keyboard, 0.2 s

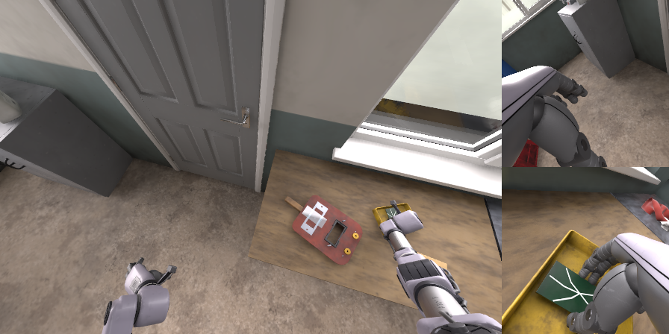R 702 934 196, 0 99 11, 99 -2 16, 48, tips 14 13 124, 23 76 125, 5 76 125, -12 41 60, -27 39 54. L -348 774 -18, -5 99 12, 92 9 -39, 96, tips 15 12 123, 26 -105 124, 5 -106 125, -16 -106 122, -40 -102 103. Base. Head -15 63. Camera 953, 0 89 45, 100 0 0

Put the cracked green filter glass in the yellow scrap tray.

R> x15 thumb 0 -1 0
